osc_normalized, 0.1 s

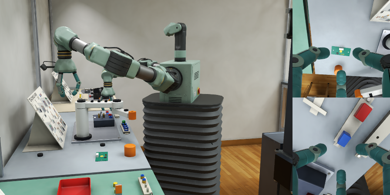R 573 -226 61, 0 1 -100, -85 -52 0, 56, tips 0 -36 147, 31 18 147, -31 18 147. L 419 520 297, 0 0 -100, 89 -45 0, 45, tips 0 30 147, 26 -15 146, -26 -15 146. Base. Camera -337 1688 522, 31 -93 -18, -95 -31 -1

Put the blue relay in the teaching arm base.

[-0.002, -0.004, -0.006, 0.002, -0.011, -0.014, 0.22, 0.000, 0.000, 0.000, 0.000, 0.000, 0.000, 0.000, 0.000, 0.000, 0.000, 0.000, 0.000, 0.000, 0.000, 0.000, 0.36, 0.000, 0.000, 0.000, 0.000, 0.000, 0.000, 0.000, 0.000, 0.000, 0.000, 0.000, 0.000]
